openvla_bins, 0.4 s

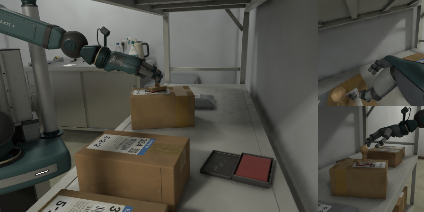R -28 -91 764, 62 36 69, 68 19 -71, 59, tips 15 10 124, 24 84 125, 7 84 125. Camera 1206, -4 -96 -28

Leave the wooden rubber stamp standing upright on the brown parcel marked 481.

134 139 106 128 140 131 159 128 128 128 128 128 128 128 128 128
